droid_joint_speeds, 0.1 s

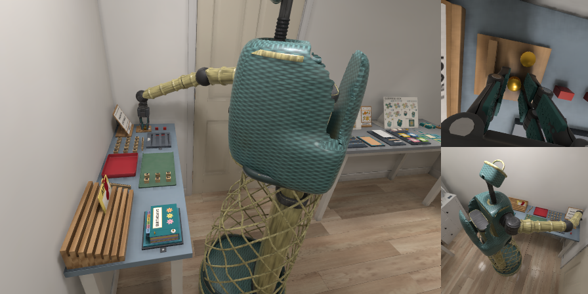R joints 76 34 76 46 -83 -66 -105, 946 -422 833, 0 0 -100, -89 -46 0, 25. Torso joints 825. Base. Camera -16 912 1596, 23 -84 -50, -95 -30 8

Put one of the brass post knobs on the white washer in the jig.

[-0.01, -0.02, 0.00, -0.05, 0.01, 0.00, -0.03, 0.77, 0.000, 0.000, 0.000, 0.00]
